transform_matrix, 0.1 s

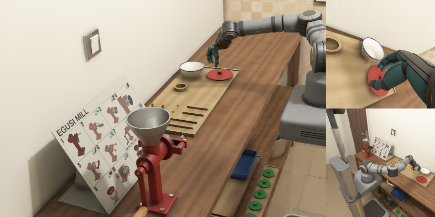R 562 -275 115, 6 -1 -100, 73 -68 5, 35, tips 13 16 104, 18 63 105, 3 63 105. Base. Camera -65 1501 909, 40 -79 -47, -91 -41 -8
matrix: 0.684 0.727 0.061 0.562 0.729 -0.685 -0.010 -0.275 0.034 0.051 -0.998 0.115; gripper: 0.035; thumb: 0.013 0.016 0.104; index: 0.018 0.063 0.105; middle: 0.003 0.063 0.105
base: 0.000 0.000 0.000

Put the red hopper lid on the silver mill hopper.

matrix: 0.743 0.669 0.017 0.559 0.670 -0.743 -0.007 -0.337 0.008 0.016 -1.000 0.098; thumb: 0.012 0.016 0.104; index: 0.018 0.064 0.105
